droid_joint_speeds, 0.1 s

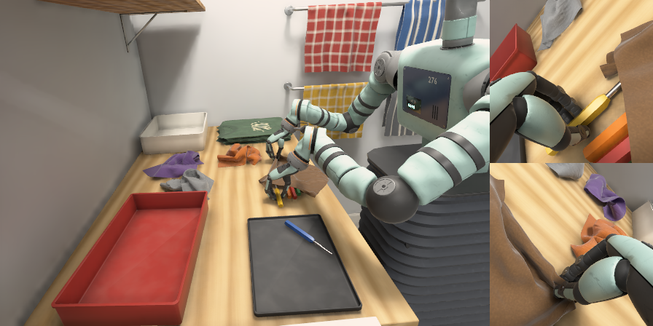R joints 13 37 -7 123 54 -98 62, 460 -278 805, 0 6 -100, 100 -5 0, 0, tips 14 32 106, 18 44 106, 6 44 106. L joints 60 21 -63 98 53 -108 111, 491 -23 793, 0 0 -100, -100 3 0, 11, tips 13 -28 104, 18 -51 105, 3 -52 105. Torso joints 209. Base. Camera 619 715 1258, -4 -90 -43, -100 6 -5

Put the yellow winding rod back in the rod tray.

[0.00, 0.00, 0.00, 0.00, 0.00, 0.00, 0.00, 1.00, 0.000, 0.000, 0.000, 0.000, 0.000, 0.000, 0.000, 0.000, 0.000, -0.03, 0.06, 0.01, 0.08, 0.01, -0.01, 0.00, 1.00, 0.000, 0.000, 0.000, 0.000, 0.000, 0.000, 0.000, 0.000, 0.000, 0.000, 0.000, 0.000, 0.00]
